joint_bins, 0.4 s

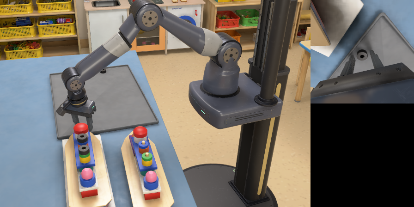R joints 0 66 56 -9 64 -47, 628 -31 26, -10 -14 -99, 78 -63 1, 46. Torso joints 517. Base. Camera 794 1232 865, -29 -81 -51, -94 34 0

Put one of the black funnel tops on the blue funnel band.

128 130 128 128 127 127 106 128 128 128 128
